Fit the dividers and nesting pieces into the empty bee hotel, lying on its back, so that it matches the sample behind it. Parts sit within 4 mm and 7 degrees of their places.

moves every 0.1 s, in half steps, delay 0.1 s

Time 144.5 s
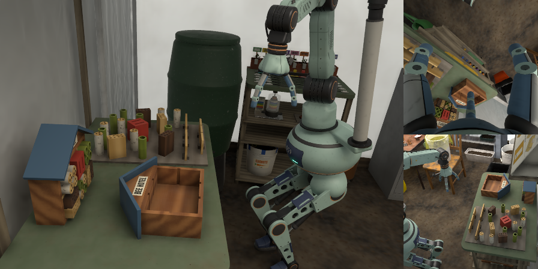C525 R561579499500600500525500403142t500418647i571541647m429541647e612500568

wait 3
R500502500e499488498
Re500480496
Re499476494
Re497476495
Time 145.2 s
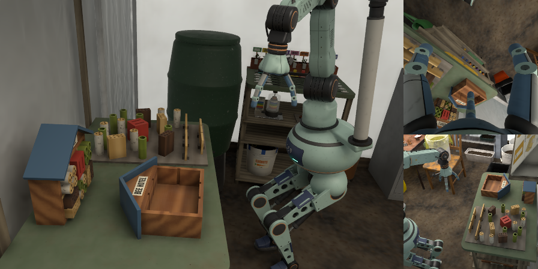C525 R561579499499600500525500403142t500418647i571541647m429541647e612498567

Re496472493
Re495468491
Re495464491
Re495464489
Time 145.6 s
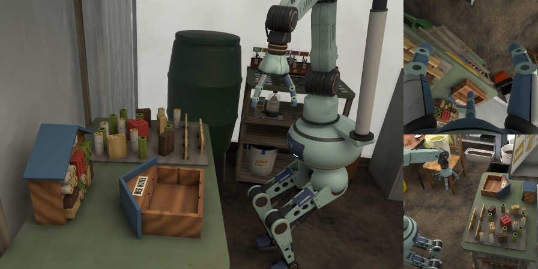C525 R561579499500600500525500403142t500418647i571541647m429541647e611492566

Re493464490
Re492462488
Re492462488
Re492462488
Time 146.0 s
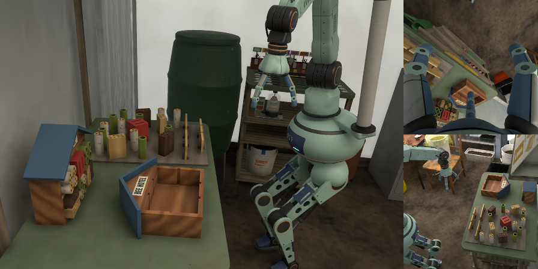C525 R561579499500600500525500403142t500418647i571541647m429541647e610484563

R501502502e491462487
R501500502e490460485
Re488462486
R500500500e490468485
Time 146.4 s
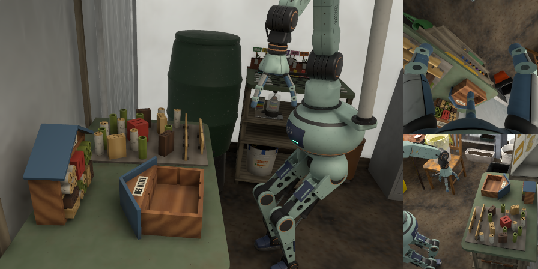C525 R561579499500600500525500403142t500418647i571541647m429541647e608476560

Re491472487
Re493478490
R500498500e494484492
Re497488495
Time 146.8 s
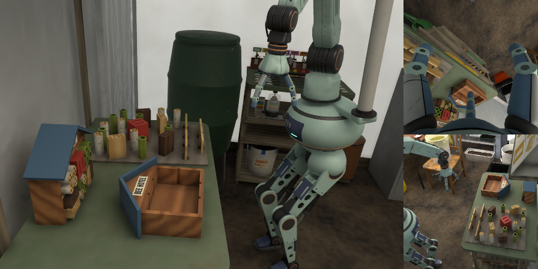C525 R561579499500600500525500403142t500418647i571541647m429541647e606470557

hold
hold
hold
hold
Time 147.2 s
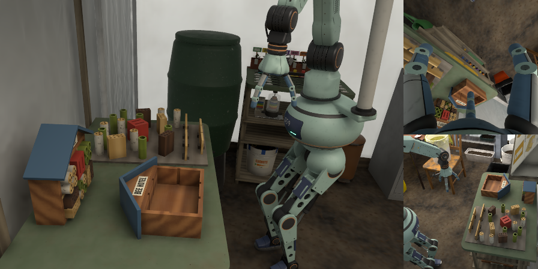C525 R561579499500600500525500403142t500418647i571541647m429541647e605468557

hold
hold
B503502499
B511507495
B522513490
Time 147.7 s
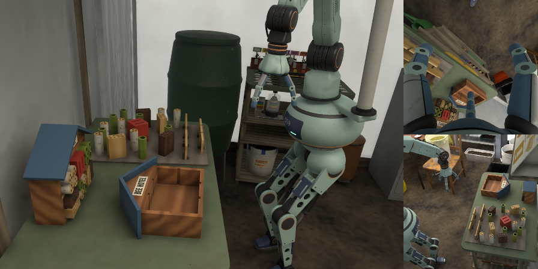C525 R561579499499600500525500403142t500418647i571541647m429541647e605468556

B533520486
B542525482
B548529479
B553531477
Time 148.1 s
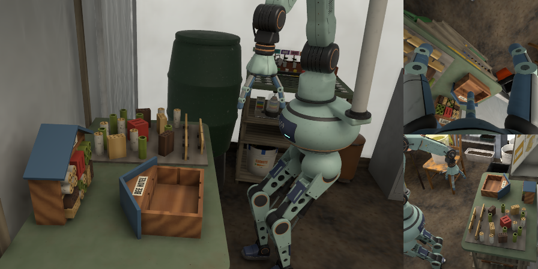C525 R547579491499600499521500402142t500418647i571541647m429541647e594468547

B554532476
B554532476
B552530477
B547527480
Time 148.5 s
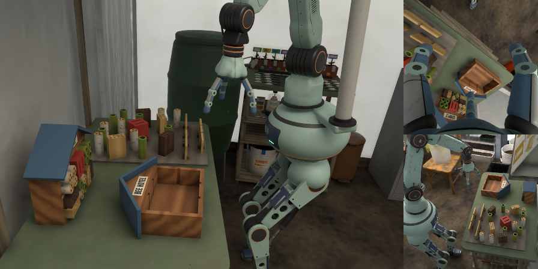C525 R522579478500600500514500401142t500418647i571541647m429541647e572468530

B538522483
B529518487
B518511492
B508505496
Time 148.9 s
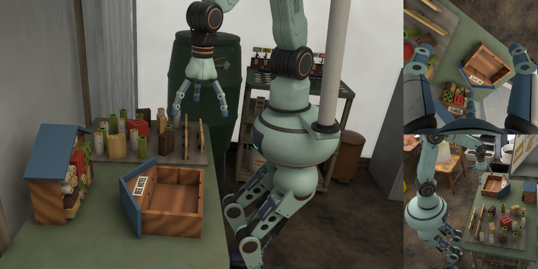C525 R502579469500600500509500400142t500418647i571541647m429541647e555468519

hold
hold
hold
hold
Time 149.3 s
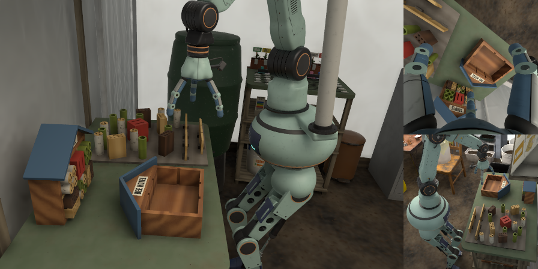C525 R500579469499600500508500400142t500418647i571541647m429541647e553468518

hold
hold
hold
R501502506500508500500t500511500i491495500m509495500
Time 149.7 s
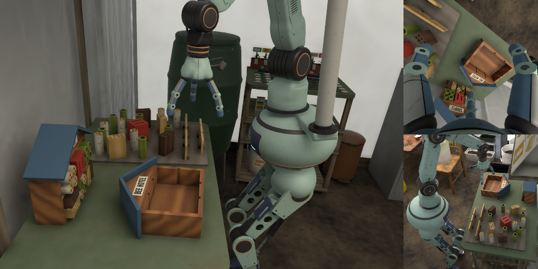C525 R500579468499600500508500400142t500418647i571541647m429541647e553468518

R501506515500514500500t500512500i490494500m510494500
R503508523500518500500t500511500i491495500m509495500
R504508529500520500500t500507499i491495499m509495499
R504510534500522500500t500506500i491495500m509495500
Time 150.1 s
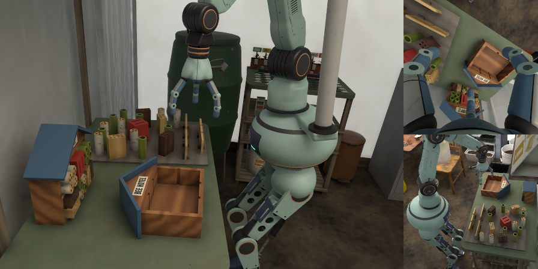C525 R500580472500600500497500400123t500431647i560535647m440535647e554468519

R505512540500522500500t500505500i491495500m509495500
R505514545500524500500t500506500i490494500m510494500
R506514546502524499500t500507500i490494500m510494500
R506516546502526499500t500508500i490494500m510494500
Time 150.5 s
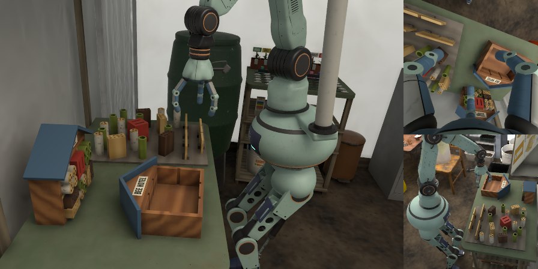C525 R501583481500600499480499402100t500438647i549528647m451528647e555467522

R504516547500526500500t500508500i490494500m510494500
R504514547500528500500t500508500i490494500m510494500
R506514546502528499500t500508500i489494500m511494500
R506516546503528501500t500508500i489494500m511494500
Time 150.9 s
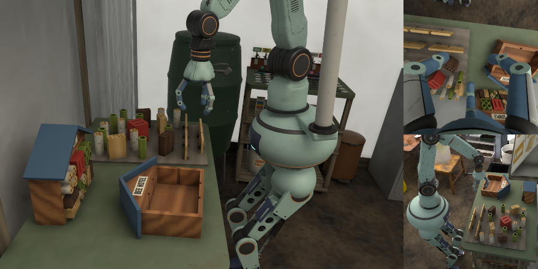C525 R503586491500600500461500408075t500448647i537521647m463521647e557466526

R506516546501530502500t500511500i489494500m511494500
R506514546500530500500t500512500i489494500m511494500
R506514546502528499500t500512500i489494500m511494500
R504516547502530499500t500512500i495497500m505497500
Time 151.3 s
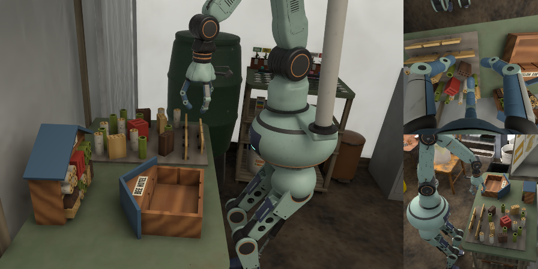C525 R504590502500600500441500419047t500461647i524514647m476514647e558465528

R504516547500530500500t500513500i495497500m505497500
R506514546500530500500t500513500
R506514546503530501500t500503499i493496498m507496498
R506516546503530501500t500511495i483490491m517490491
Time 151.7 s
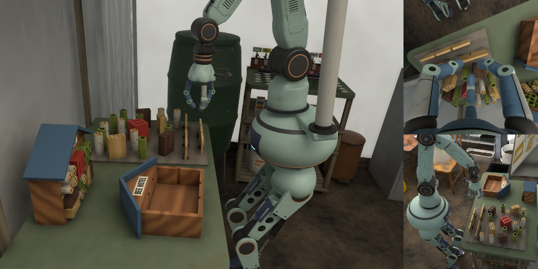C525 R505593512500600500424500435028t500477647i518511647m482511647e559465530

R505516545500528500500t500505498i495497497m505497497
R506518546500528500500t500511497i491495495m509495495
R505520545502528499500t500498503i509505505m491505505
R506524542502528499500
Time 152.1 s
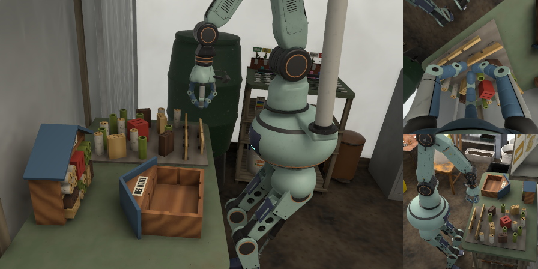C525 R506597522500600500412500453006t500485644i508505642m492505642e558465532

R505526540501528502500
R504528538501526502500
R505530536502524499500
R503532528502522499500
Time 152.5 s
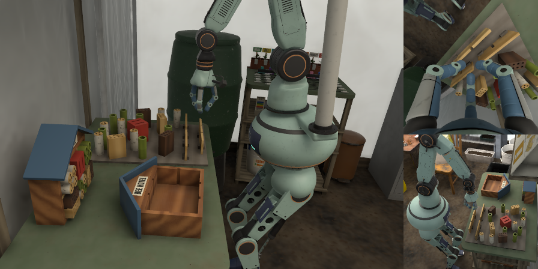C525 R507603531500600500404500471022t500480647i516510647m484510647e554466533

R503532523500524500500
R502530517500522500500
R501528511503518501500
R501526506503518501500
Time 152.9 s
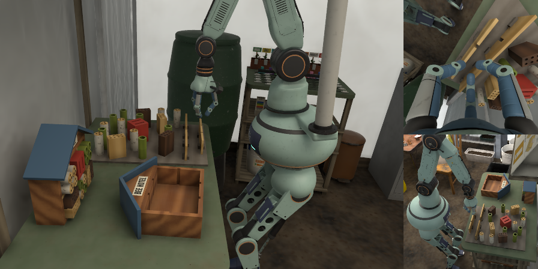C525 R508610535501600500401501487023t500480647i517510647m483510647e547469534

R500520504500516500500
R501516502
R500512500
hold
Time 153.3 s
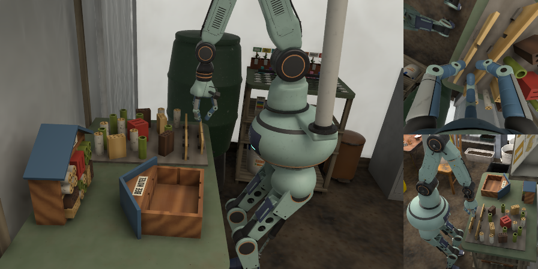C525 R508614536501600501400501496023t500480647i517510647m483510647e542471534

R500502500
hold
hold
R499516503
R499532503
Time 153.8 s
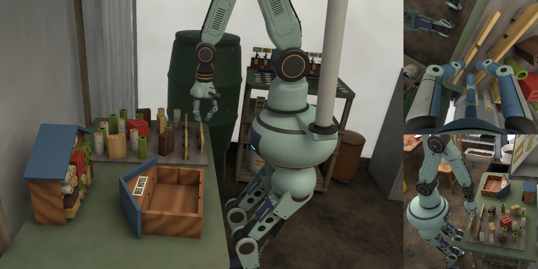C525 R508615536500600501400500496023t500480647i517510647m483510647e541472534

R498542501
R497542499499502503500
R500538500
R501530502
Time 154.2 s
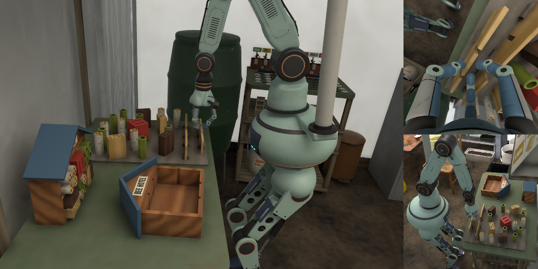C525 R507624536500600500400500497023t500480647i517510647m483510647e532477535

R500518500
hold
hold
R502500499t500506500i495497500m505497500
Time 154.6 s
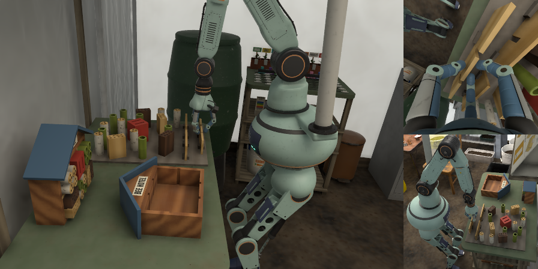C525 R507627536500600500400500497023t500480647i517510647m483510647e528480535

hold
Rt500506500i495497500m505497500
Rt500506500i495497500m505497500
Rt500501499i497498499m505497499
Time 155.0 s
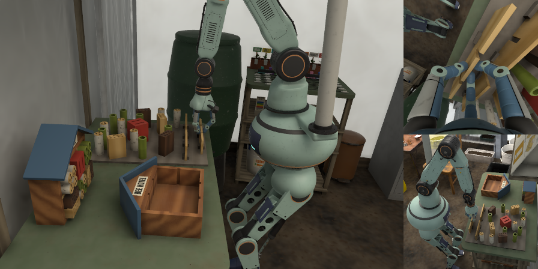C525 R507627536500600500400500497013t500485647i512507647m488508647e528480535

Rt500500499i499499499m506496499
Rm506496499
Rm505496499
Rt500506497i495497497m506496496
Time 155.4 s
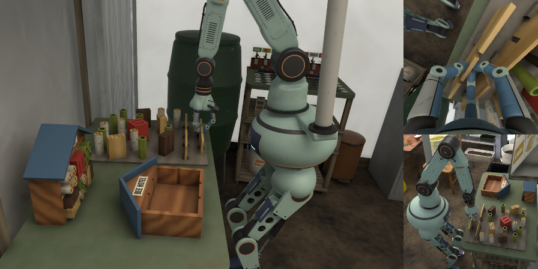C525 R507627536500600500400500497009t500484647i511507647m492506648e528480535

Rt500515492i483490489m517489487
Rt500524486i474485480m526484477
Rt500526484i473484477m526482475
Rt500525485i474484478m526482476
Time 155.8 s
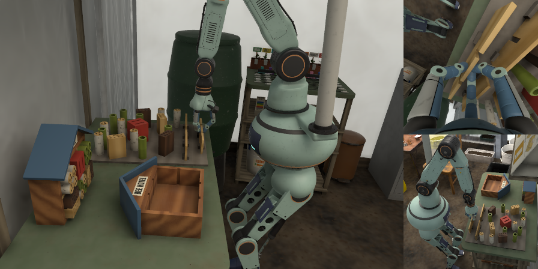C525 R507627536500600500400500497002t500487646i506505644m496505645e528480535

hold
Ri475484479
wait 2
R500480500
R500456500
R500432500
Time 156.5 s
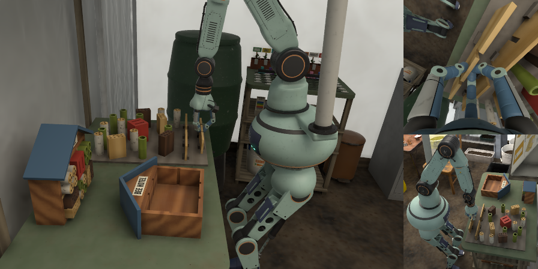C525 R507625536500600500400500497002t500487646i506505644m496505645e530479535

R499414498
R498414487
R494424471
R489444443
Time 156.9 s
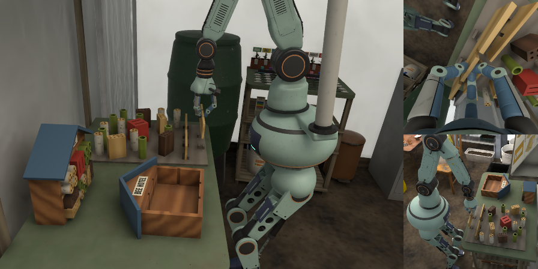C525 R507609535499600500400499497002t500487646i506505644m496505645e548469534

R483466414
R479484398499502498500
R479494394
R481500393499502498500
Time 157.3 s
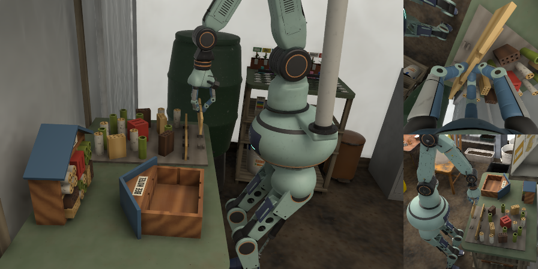C525 R504600519500600501400500498002t500487646i506505644m496505645e554467530

R481502393
R479502394497502499500
R480502396497504499500
R481504393
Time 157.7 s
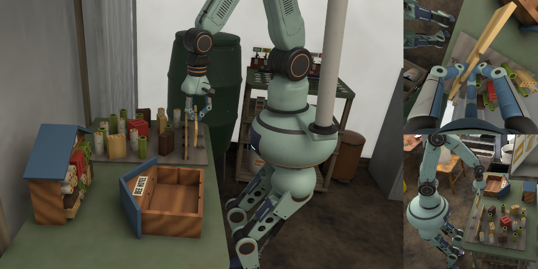C525 R500599496501600501400501499002t500487646i506505644m496505645e548470522

R481504393498502501500
R481502393498502501500
R479500394497502499500
R480502396497502499500
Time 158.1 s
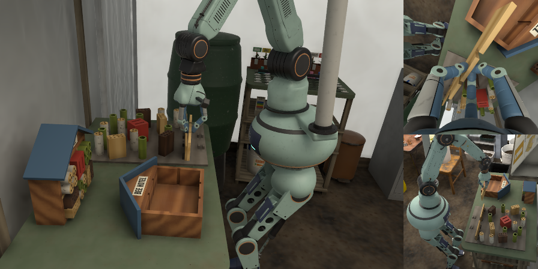C525 R496600473501600501400501501002t500487646i506505644m496505645e542475511

R479502394498502501500
R481504393498502501500
R481506397
R483516410497502499500
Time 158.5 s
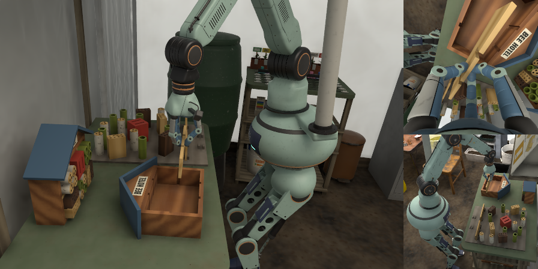C525 R492600450501600500400501503002t500487646i506505644m496505645e537483499

R487526426
R492532454
R495534478
R498526492
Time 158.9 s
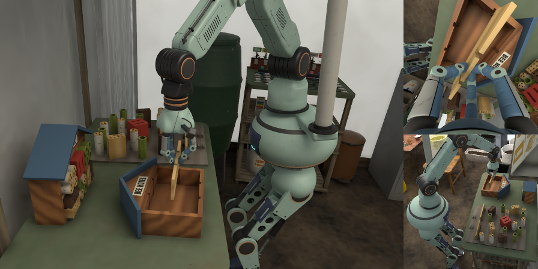C525 R489605434502600500400502504002t500487646i506505644m496505645e532492488

R500516500
hold
hold
hold
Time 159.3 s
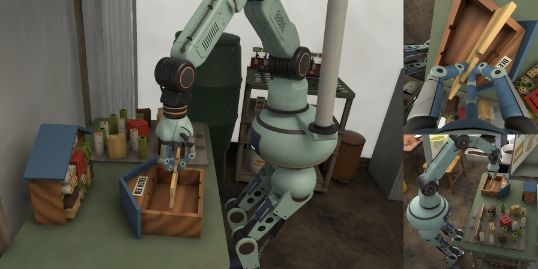C525 R489609433501600499400502504002t500487646i506505644m496505645e531494487

R502504499503502501500
R501508497507502501500
R501510497
R502508499
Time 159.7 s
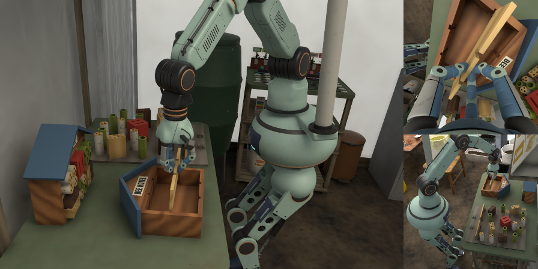C525 R489610432501600502400501504002t500487646i506505644m496505645e531495486

R500508500502500499500
R499508498
R500508496
R500506496
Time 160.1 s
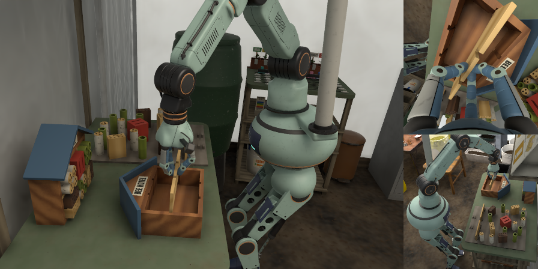C525 R489612432502600503400501504002t500487646i506505644m496505645e531497484

R500508500496500500500
R500512504492500502500
R500508504494500501500
hold
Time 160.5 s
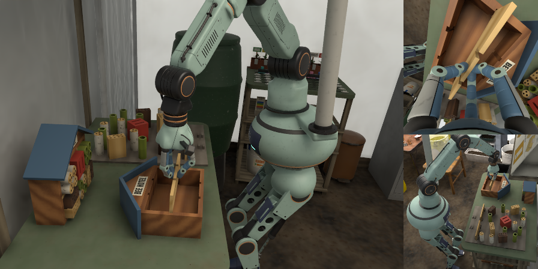C525 R489614432501600500400501505002t500487646i506505644m496505645e530497485

hold
R500518500
R501536502
R501548502
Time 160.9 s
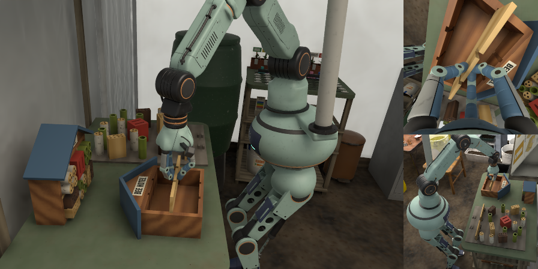C525 R489617432501600499400501504002t500487646i506505644m496505645e530497485

R500550500
R500540500
R498526501t500519490i480488485m521486483
R498514501t500507497i493495496m508495495
